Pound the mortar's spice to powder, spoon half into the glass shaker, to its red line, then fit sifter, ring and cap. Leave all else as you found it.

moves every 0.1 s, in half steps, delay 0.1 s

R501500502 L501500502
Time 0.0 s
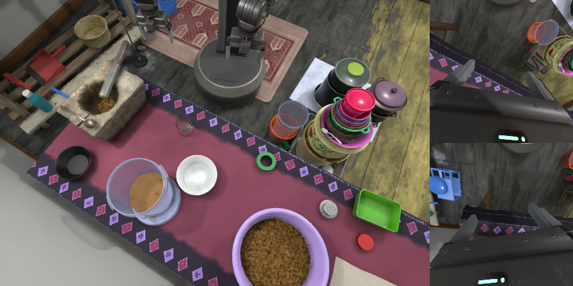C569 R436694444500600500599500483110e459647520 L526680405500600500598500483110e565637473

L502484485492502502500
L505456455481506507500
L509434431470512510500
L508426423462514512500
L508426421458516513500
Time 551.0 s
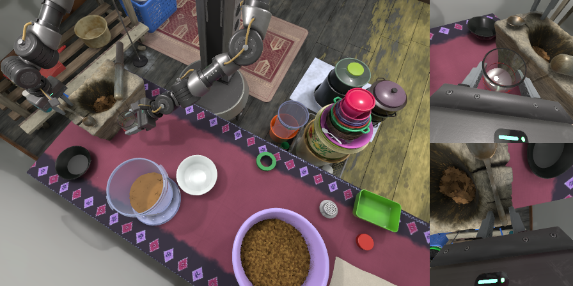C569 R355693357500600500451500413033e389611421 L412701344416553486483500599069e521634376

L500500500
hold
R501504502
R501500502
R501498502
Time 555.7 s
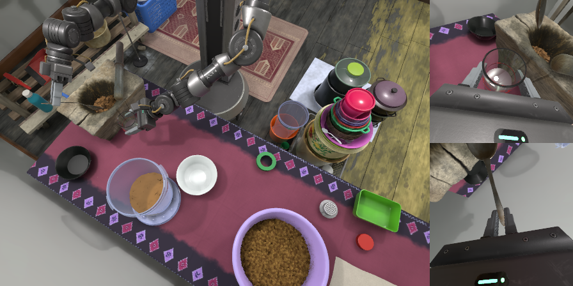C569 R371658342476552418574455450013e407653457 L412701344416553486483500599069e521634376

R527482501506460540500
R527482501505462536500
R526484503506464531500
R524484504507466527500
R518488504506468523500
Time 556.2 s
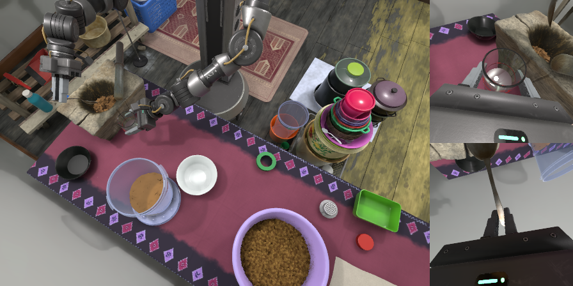C569 R378654342487549414596486477013e399652460 L412701344416553486483500599069e521634376

R516490504505474519500
R509496504503484512500
hold
hold
hold
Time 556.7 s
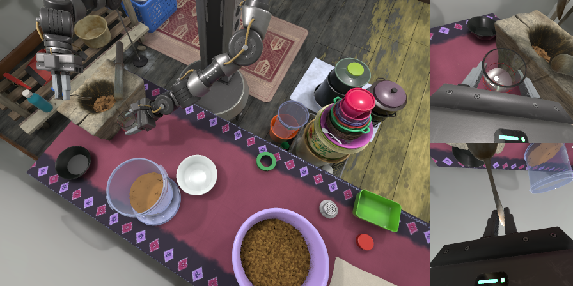C569 R381652343495551414600501495013e394650459 L412701344416553486483500599069e521634376

R502544499
R501586502
R502608506
R500592508
R500578506
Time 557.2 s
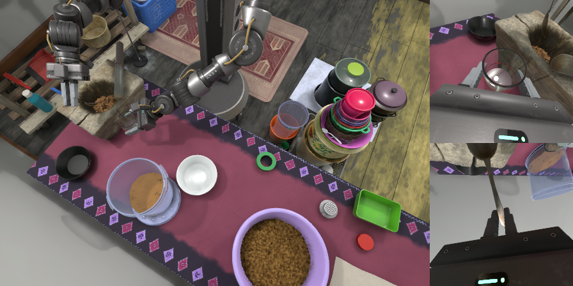C569 R381665343495551414600500495013e395652463 L412701344416553486483500599069e521634376

R501564504
R500546508498500501500
R502530514494500500500
R501520520492500500500
R501518520492500500500
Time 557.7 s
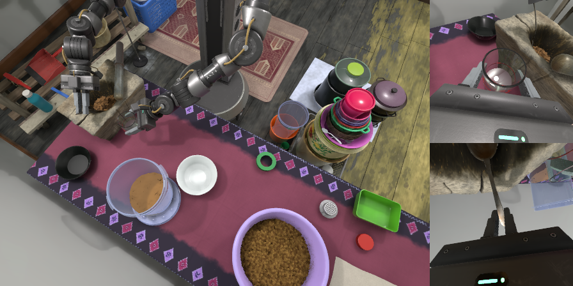C569 R381679345495550413600500495013e397655468 L412701344416553486483500599069e521634376

R501520518
R499520513
R501522510506500500500
R502524508513500501500
R502522506516500500500
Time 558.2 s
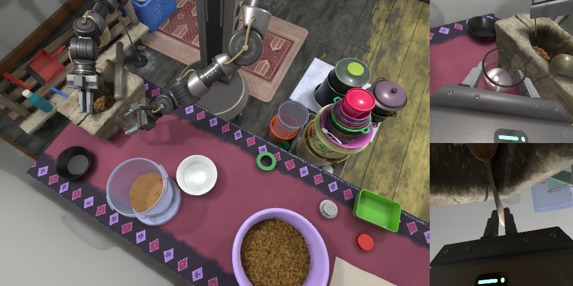C569 R381684348495548412600500495013e398657472 L412701344416553486483500599069e521634376

R502518506518500499500
R500516506520500499500
R500516506520500499500
R500512506520500499500
R502508508520500499500
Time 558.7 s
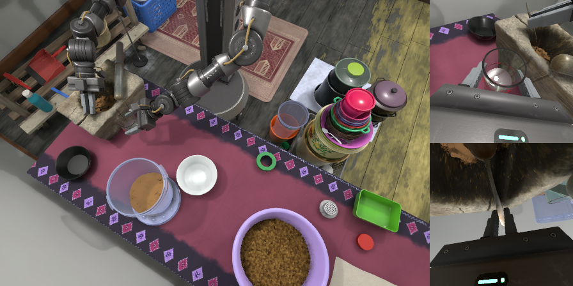C569 R381689350496561421600500495013e397655469 L412701344416553486483500599069e521634376

R501502510516500500500
R501500512515500500500
R501500510516500500500
R501500504520500499500
R500500500522500498500
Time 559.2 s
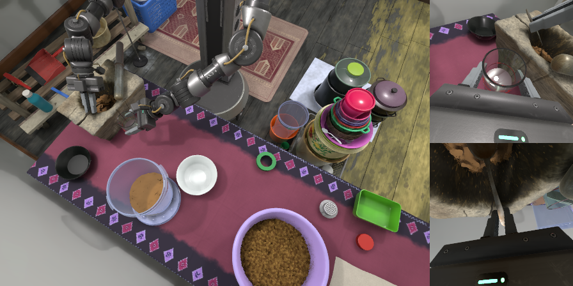C569 R381690352496572430600501495013e396654465 L412701344416553486483500599069e521634376

R499500498522500498500
R501500498522500498500
R500498500520500499500
R500498500520500499500
R502496499520500499500
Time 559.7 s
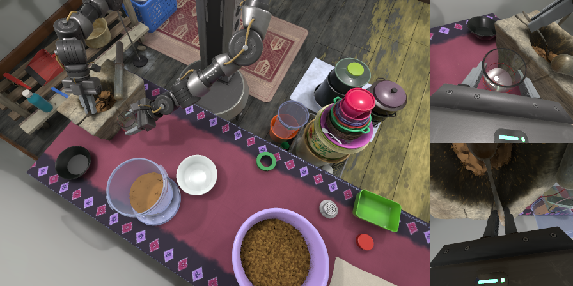C569 R381691352497583445600500495013e396649456 L412701344416553486483500599069e521634376

R500480500
R500458500
R500438500498500501500
R501424496496500501500
R501418489
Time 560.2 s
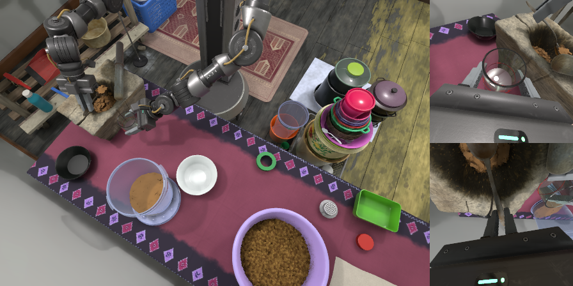C569 R381684352497588452600500495013e398646449 L412701344416553486483500599069e521634376

R504418482
R518424468500498500500
R539436452500496500500
R560460436500494500500
R573482426500494500500
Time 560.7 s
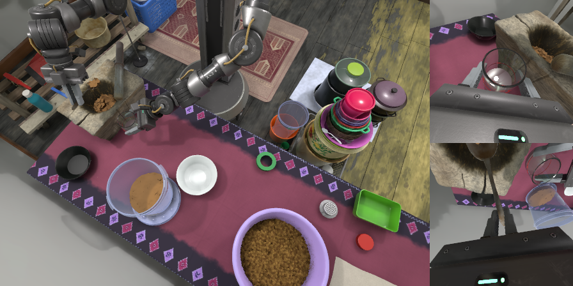C569 R385665346498587450600500496013e405640438 L412701344416553486483500599069e521634376

R580496419500492500500
R579498417498492501500
R581498416498492499500
R581496416496492499500
R582492412493492498500
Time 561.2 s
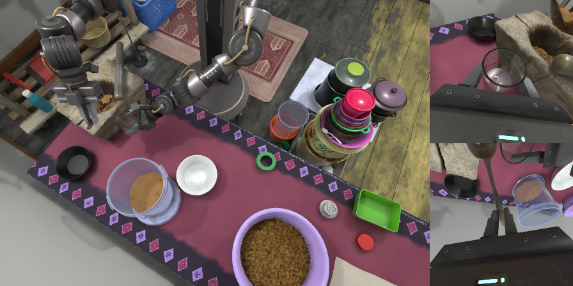C569 R403663326501587450600500502013e405628427 L412701344416553486483500599069e521634376

R575492416490492501500
R549492443
hold
R501498498498500499500
hold
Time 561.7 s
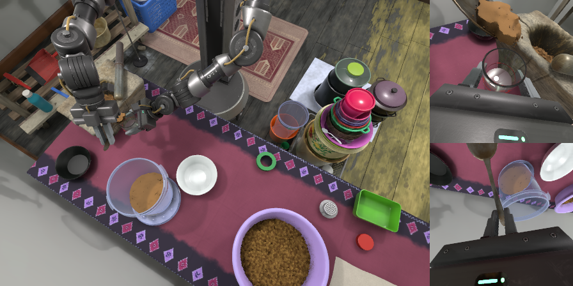C569 R418661310503585447600500507013e411613416 L412701344416553486483499599069e521634376

hold
hold
hold
hold
R497502511483500498500
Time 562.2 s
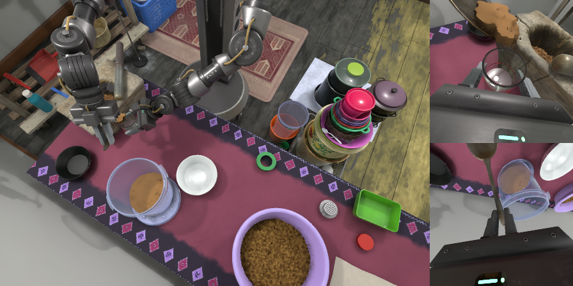C569 R417661310504584446600500507013e411613416 L412701344416553486483500599069e521634376

R496504522468500498500
R497506534460500498500
R499496535458500497500
R500490537458498497500
R498486540458498497500
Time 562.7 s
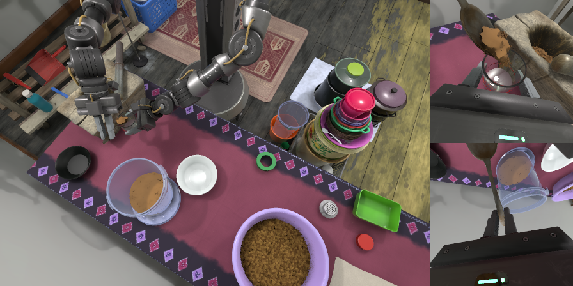C569 R417661315505569428600500507013e406632430 L412701344416553486483500599069e521634376

R499484542458500497500
R498484546458500497500
R496486549458500497500
R496484547458500497500e486544580
R498480538468500498500
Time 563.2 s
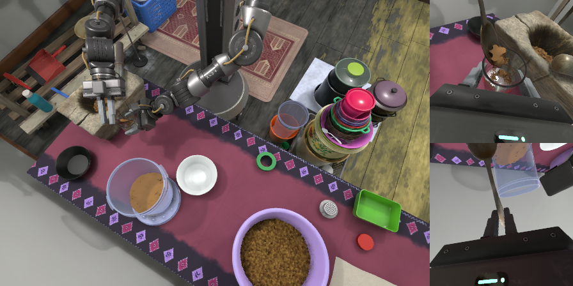C569 R416658325507540409600500507013e402648451 L412701344416553486483500599069e521634376

R499470527483500498500
R499456511502500499500
R494450502517500502500
R465460509528504503500
R429480529530508502500
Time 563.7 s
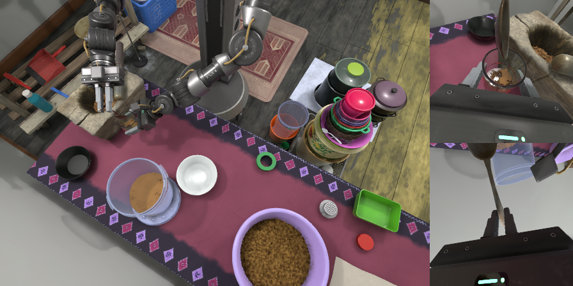C569 R416650331507531405600500507013e399651458 L412701344416553486483500599069e521634376

R402494557521510501500
R389500573510512499500
R394518568506512500500
R406536544510510499500
R432570502518508499500
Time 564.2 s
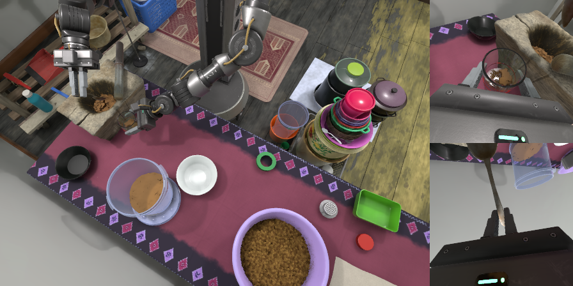C569 R394648344499545411600500499013e388650464 L412701344416553486483500599069e521634376

R453600471523506500500
R480604470516504500500
R493592489
R499572504
R500560508498500501500
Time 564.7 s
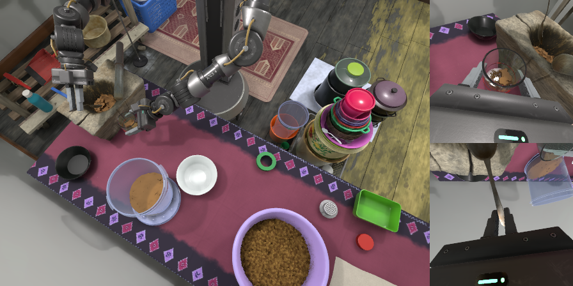C569 R383669341496556417600500494013e386648463 L412701344416553486483499599069e521634376

R501542512494500502500
R504530515492500500500
R503518518490500501500
R501516520490500501500
R501518520492500500500
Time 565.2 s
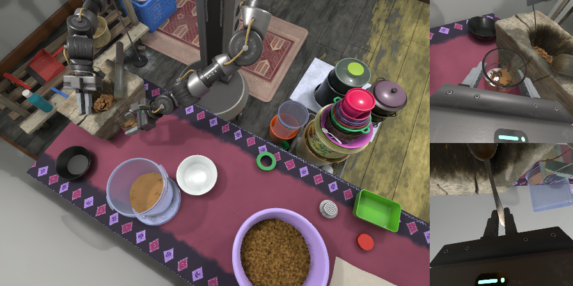C569 R384679344495552415600500494013e388652468 L412701344416553486483500599069e521634376

R500520516
R502524514500500500500
R501522510504500501500
R503522510510500499500
R502522508516500500500
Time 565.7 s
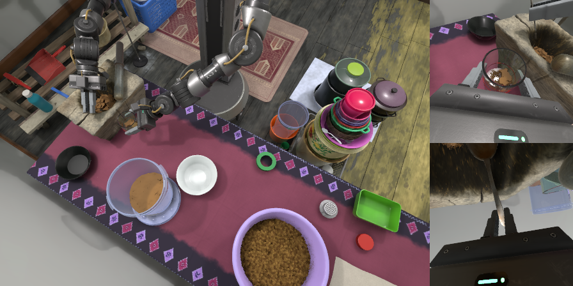C569 R384684348495550413600500494013e389654473 L412701344416553486483500599069e521634376

R502518508518500499500
R500516506520500499500
R500514506520500499500
R500512508522500498500
R500508508520500499500
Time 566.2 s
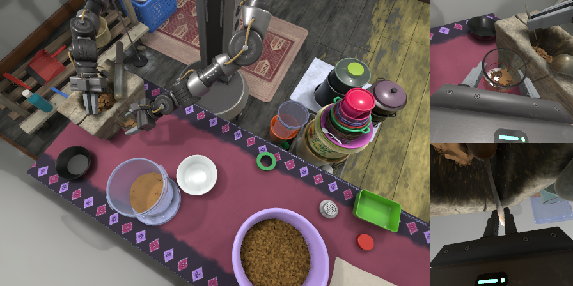C569 R384689350496562422600500494013e388652470 L412701344416553486483500599069e521634376

R498504509518500499500
R498502507518500499500
R497500505520500499500e492484471
R497502503522500498500
R496502501522500498500
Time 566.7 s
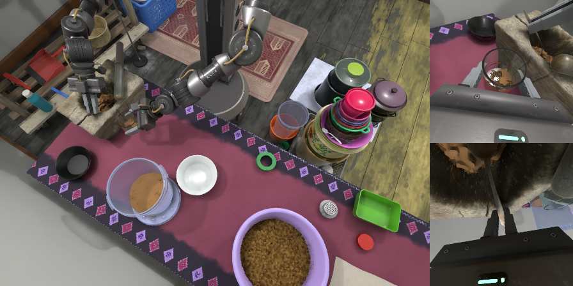C569 R383690352496574433600500494013e387650464 L412701344416553486483500599069e521634376

R498502501522500498500
R498500501523500500500
R498500499523500500500
R498498499522500498500
R498480501
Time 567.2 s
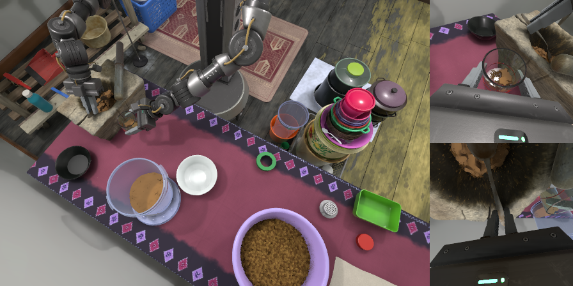C569 R383691352497586449600500494013e388644453 L412701344416553486483500599069e521634376

R501458502
R500436500496500501500
R499424498492500500500
R500418492
R502416485
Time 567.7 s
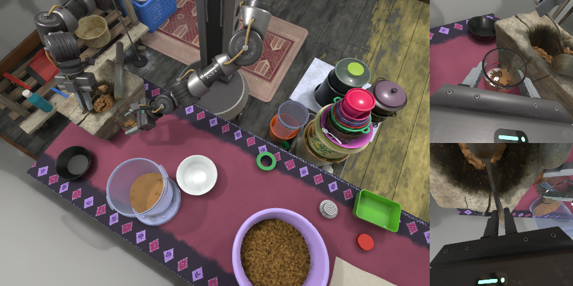C569 R382680351497587451600500494013e391642448 L412701344416553486483500599069e521634376

R518420466500498500500
R537434451500496500500
R559458434500494500500
R573480425501492502500
R579494417500492500500
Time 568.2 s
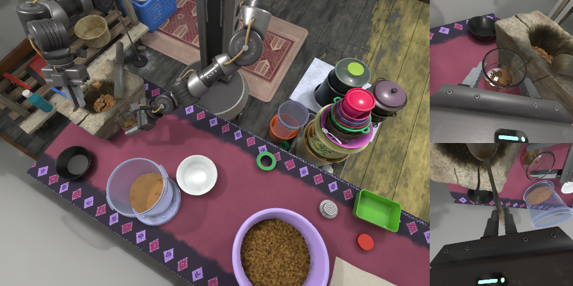C569 R388663342499587450600499497013e396634435 L412701344416553486483500599069e521634376

R581498414498490501500
R582498414498490499500
R584498413496492501500
R586492411492492500500
R581490416490494501500
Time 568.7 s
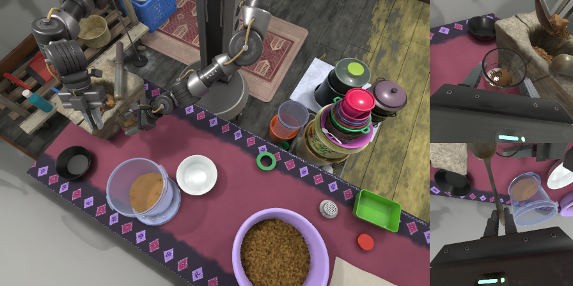C569 R408663321503587450600499504013e401620422 L412701344416553486483500599069e521634376

R551492445492496500500
hold
R499500498
hold
hold
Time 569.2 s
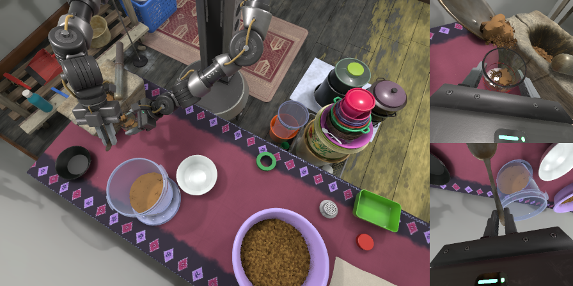C569 R419661310504584446600500507013e409610414 L412701344416553486483500599069e521634376

hold
hold
R502500499
hold
hold
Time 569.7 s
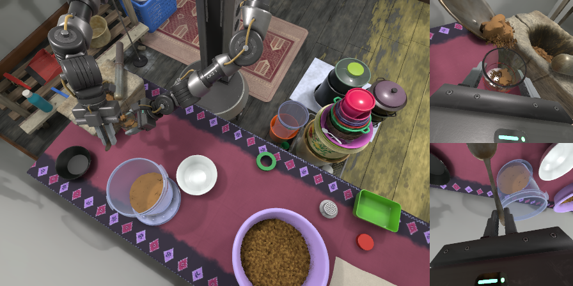C569 R419661310504584446600500507013e409609414 L412701344416553486483500599069e521634376

hold
hold
R499502511483500498500
R497504521468500498500
R495508536458500497500
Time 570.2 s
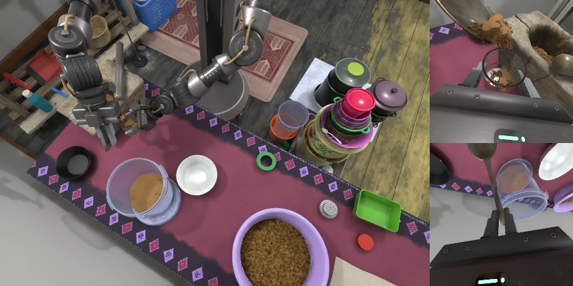C569 R419661309504582443600500507013e408612416 L412701344416553486483500599069e521634376

R497494536457500495500
R498492540458500497500
R502484539458498497500
R501484541456498497500
R497484544456500497500
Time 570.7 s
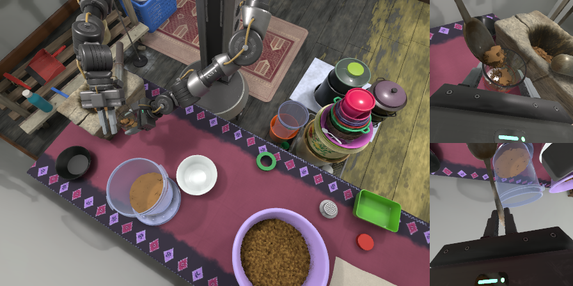C569 R418660319506558419600500507013e398637438 L412701344416553486483500599069e521634376

R496486549458500497500
R496484547460500496500
R494478539470500498500
R495470526484500500500
R492456510502500501500e477490500
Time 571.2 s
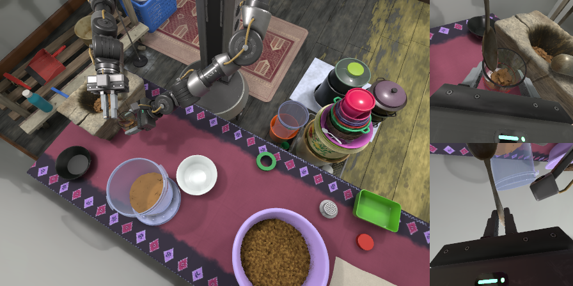C569 R418656329507529404600500508013e393649457 L412701344416553486483500599069e521634376

R484452502517502502500e471474477
R456460512527504501500
R426480532529508500500
R400494558521510501500
R390502575511512501500
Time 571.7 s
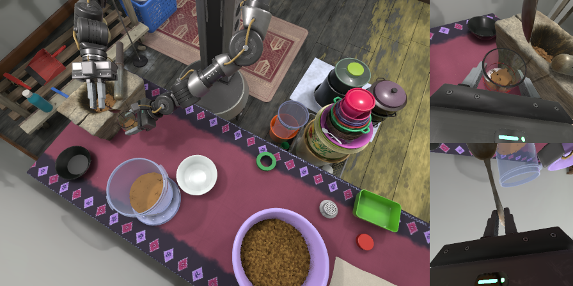C569 R410647333504540409600500505013e385644455 L412701344416553486483499599069e521634376

R390516567506510500500
R392532545510510499500
R405564501518508499500
R422590471523506500500e486476471
R455602471518504499500e502488475
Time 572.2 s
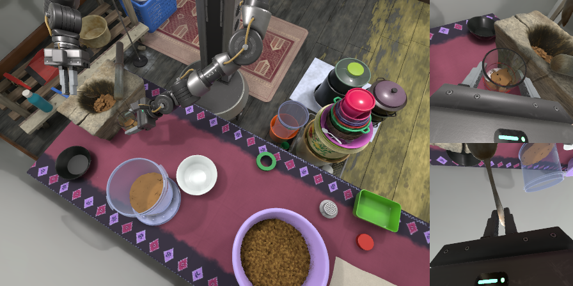C569 R384653346497549413600500496013e374643466 L412701345416553486483500599069e521634376

R483594490e512506497
R501582504e517518510
R502564508e516516512
R503546510496500501500e511514518
R502530514492500500500
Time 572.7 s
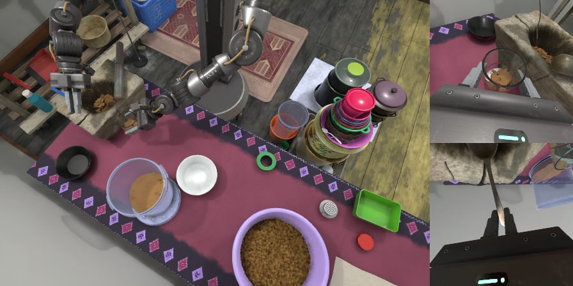C569 R378675342496556417600500495013e376643464 L412701345416553486483500599069e521634376

R503522518490500501500
R501518520488500501500
R501518520
R501518518494500502500
R502522514498500501500
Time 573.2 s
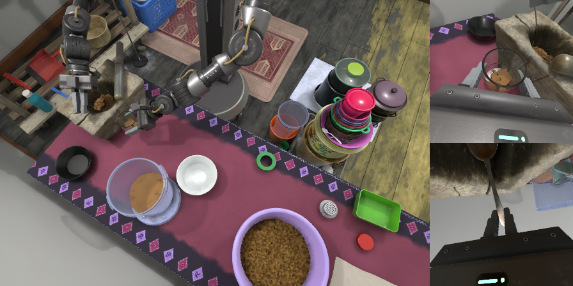C569 R378681346495550413600500495013e377647471 L412701344416553486483500599069e521634376

R503524512502500499500
R503524510510500499500
R502522508516500500500
R500518508518500499500
R500516508518500499500
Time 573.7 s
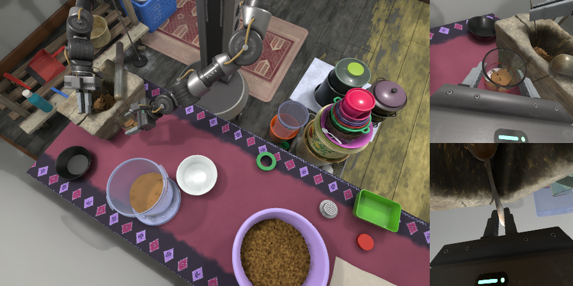C569 R379687349495554416600500495013e378648472 L412701344416553486483500599069e521634376

R500514508520500499500
R500512506522500498500
R502508508520500499500
R502504508518500499500
R505504509518500499500
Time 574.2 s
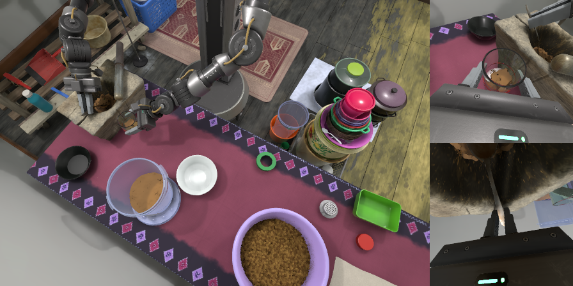C569 R379690351496567426600500494013e377645467 L412701344416553486483500599069e521634376

R503502505520500499500
R504502501522500498500
R504502499522500498500
R504500499522500498500
R504500501522500498500
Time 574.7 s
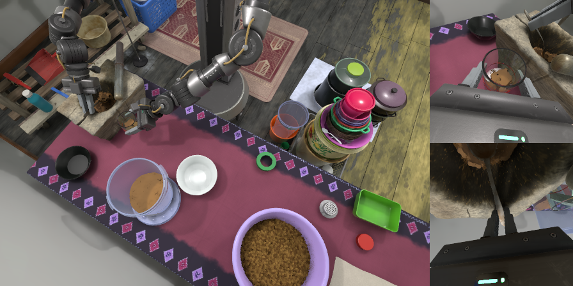C569 R379691352497579438600500495013e377642460 L412701344416553486483500599069e521634376

R504500501525500500500
R502498499523500500500
R502482499515500500500
R502462501
R500438500498500501500
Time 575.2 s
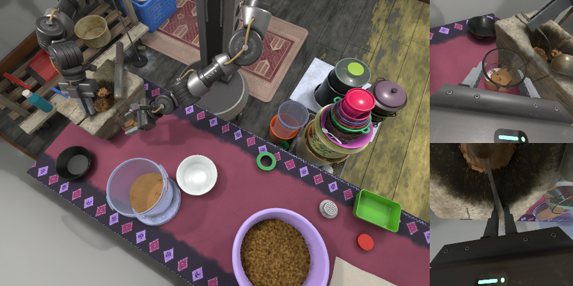C569 R380690351497588453600500495013e380637449 L412701344416553486483500599069e521634376

R499424498494500500500
R500416494494500500500e491482484
R505416486
R521422470500498500500
R539434452500496500500
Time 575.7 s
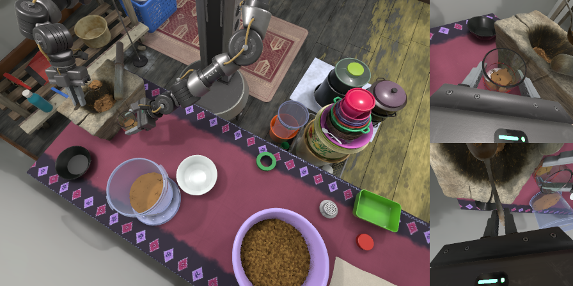C569 R380672351497587450600500494013e379633445 L412701344416553486483500599069e521634376

R562458436500494500500
R575478424500492500500
R584492418500492500500
R583496416500492500500
R585500415498492501500
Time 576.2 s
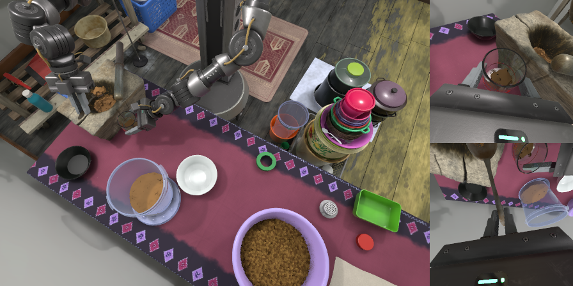C569 R395663335500587451600500500013e387623430 L412701344416553486483500599069e521634376

R582498414496492501500
R577494409492492500500
R569488409489492499500
R544490439
hold
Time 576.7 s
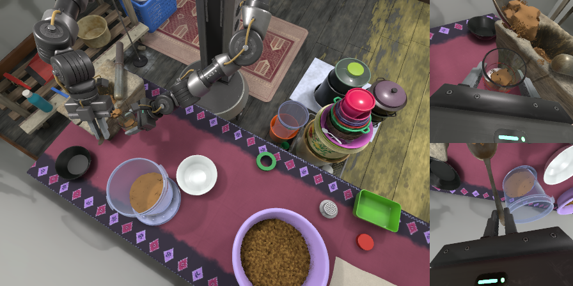C569 R414662313504585448600499507013e403607414 L412701344416553486483500599069e521634376

R499500498498500501500
hold
hold
hold
R498502507485500500500e465548530
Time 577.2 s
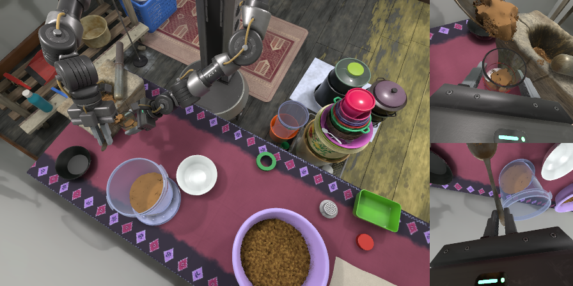C569 R416662310504584446600500508013e406604412 L412701344416553486483500599069e521634376

R496504518470500498500
R496506532462500496500
R497498536460500496500
R498490538458500497500
R502486539458500497500
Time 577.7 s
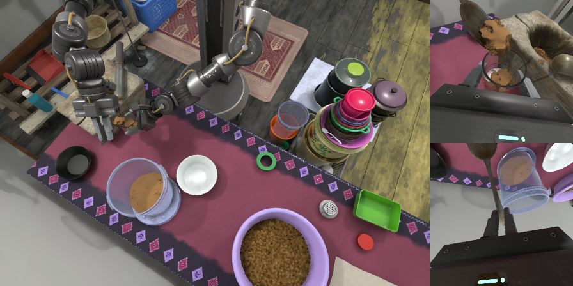C569 R415662314505570429600500507013e395622426 L412701344416553486483500599069e521634376

R501484541458500497500
R499482542458498497500
R496484547456498497500
R496486547458500497500
R499482544467500499500
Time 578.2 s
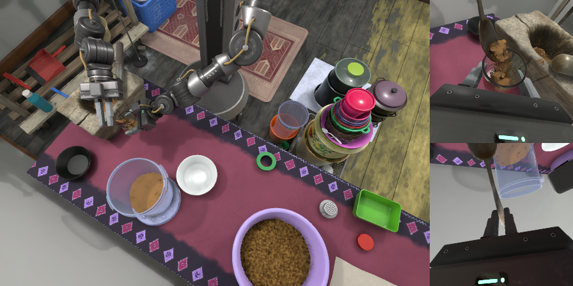C569 R415658324507542409600500508013e385638447 L412701344416553486483500599069e521634376

R501472533477500498500e486518541
R505460517494500500500e482496511
R503452505513502501500
R481456507525504502500
R447472520532506502500
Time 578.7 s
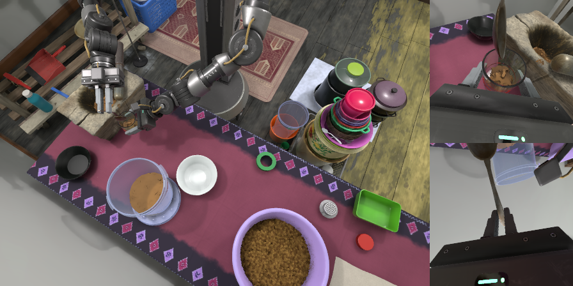C569 R415651331507529405600500507013e381641455 L412701344416553486483500599069e521634376

R415490548523508502500
R394496570513510501500
R390510577506512500500e436494577
R395518563504512501500e444490569
R411548524510510499500
